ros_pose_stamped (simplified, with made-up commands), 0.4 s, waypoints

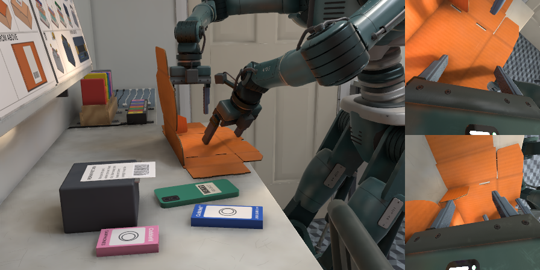R 452 -108 73, 3 7 -100, -100 -4 -3, 79. L 379 -22 18, 27 -56 -78, -90 -44 0, 99. Base. Camera 612 1005 302, -17 -95 -26, -98 18 -3
right_pose: {position: {x: 0.4523, y: -0.1081, z: 0.0732}, orientation: {x: -0.721, y: 0.692, z: 0.014, w: 0.033}}
right_gripper: {position: 0.0791}
left_pose: {position: {x: 0.3793, y: -0.0221, z: 0.0183}, orientation: {x: 0.802, y: -0.498, z: 0.278, w: 0.176}}
left_gripper: {position: 0.0987}
base: {forward: 0.0000, left: 0.0000, turn_left: 0.000}

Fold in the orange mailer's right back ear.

right_pose: {position: {x: 0.4694, y: -0.1062, z: 0.0711}, orientation: {x: -0.721, y: 0.692, z: 0.024, w: 0.022}}
right_gripper: {position: 0.0796}
left_pose: {position: {x: 0.3804, y: -0.0200, z: 0.0047}, orientation: {x: 0.811, y: -0.492, z: 0.260, w: 0.181}}
left_gripper: {position: 0.1000}
base: {forward: -0.0003, left: -0.0002, turn_left: 0.000}
